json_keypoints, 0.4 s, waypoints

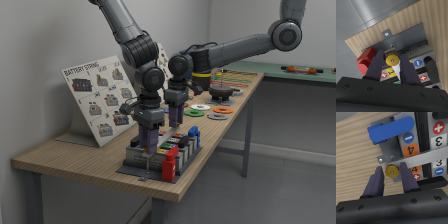R -66 119 93, 0 0 -100, -99 12 0, 36. L -323 117 93, 0 0 -100, 58 82 0, 36. Base. Camera -1300 -291 516, 90 32 -29, 35 -94 3
{"right": {"points": [-66.2, 119.1, 212.7, -37.8, 115.9, 92.8, -93.5, 122.5, 92.5]}, "left": {"points": [-322.6, 117.5, 212.6, -306.8, 140.3, 92.6, -339.2, 94.4, 92.7]}, "base": [0.0, 0.0, 0.000]}

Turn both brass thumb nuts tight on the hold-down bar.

{"right": {"points": [-66.3, 118.9, 212.7, -47.6, 140.0, 92.7, -85.6, 98.6, 92.7]}, "left": {"points": [-322.5, 117.6, 212.5, -332.0, 143.8, 92.4, -313.4, 90.8, 92.5]}, "base": [0.0, -0.1, 0.000]}
